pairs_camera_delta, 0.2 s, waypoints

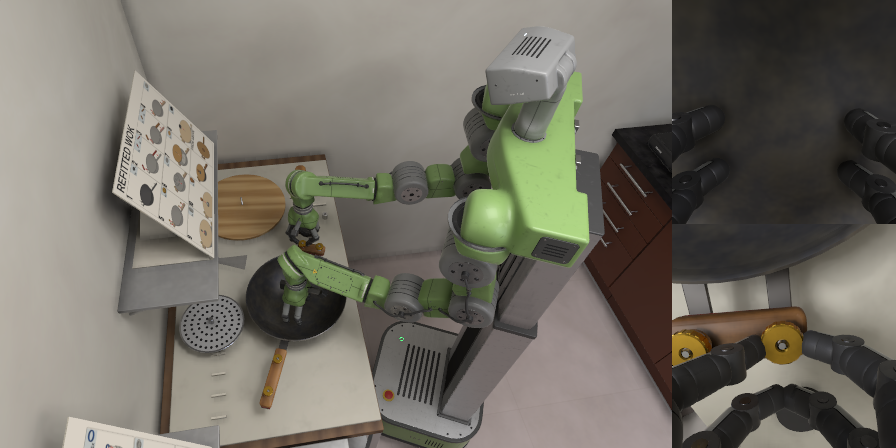R -104 46 1537, -3 63 78, -96 -22 14, 17, tips 17 -17 146, 18 17 146, -18 4 145, -18 -5 145. L -118 260 1453, -3 62 78, -26 75 -61, 70, tips 18 43 147, 18 -43 147, -18 -43 147, -18 43 147. Base. Camera 1327, 2 -63 -78

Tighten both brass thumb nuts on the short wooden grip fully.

R: position x=+0 y=+1 z=+0 rotation rx=-0.2 ry=+0.9 rz=+0.9 grip=-17 thumb thumb_x=+1 thumb_y=+25 thumb_z=-13 index index_x=-4 index_y=-37 index_z=-21 middle middle_x=+0 middle_y=-34 middle_z=-24 ring ring_x=+0 ring_y=+34 ring_z=-23 | L: position x=+4 y=+10 z=+10 rotation rx=-0.1 ry=+0.0 rz=-1.3 grip=+5 thumb thumb_x=+0 thumb_y=+0 thumb_z=+0 index index_x=+0 index_y=-4 index_z=+1 middle middle_x=+0 middle_y=+0 middle_z=+0 ring ring_x=+0 ring_y=+6 ring_z=+1 | base forward=+0 left=+0 turn_left=+0.0
